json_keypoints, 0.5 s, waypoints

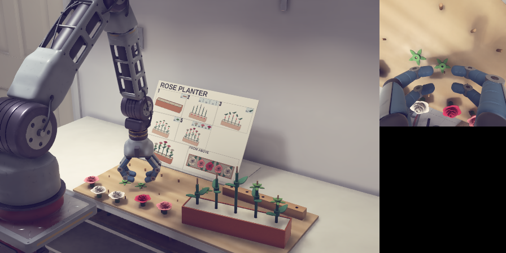R 685 41 40, 0 0 -100, 54 -84 0, 30, tips 19 -23 131, 18 23 131, -18 24 131, -18 -24 131. Base. Camera -416 -927 802, 76 53 -37, 57 -82 0
{"arm": {"points": [684.2, 41.0, 159.7, 671.0, 62.4, 39.7, 698.3, 20.0, 39.7], "thumb": [18.9, -23.4, 131.0], "index": [18.4, 23.0, 130.8], "middle": [-18.4, 23.9, 131.0], "ring": [-18.4, -23.6, 130.6]}, "base": [0.0, 0.0, 0.000]}

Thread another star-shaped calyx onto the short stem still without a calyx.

{"arm": {"points": [683.7, 41.5, 126.0, 670.5, 63.1, 6.0, 697.6, 20.3, 6.0], "thumb": [18.9, -22.0, 131.0], "index": [18.4, 22.1, 130.8], "middle": [-18.4, 22.9, 131.0], "ring": [-18.4, -22.7, 130.6]}, "base": [0.0, 0.2, 0.000]}
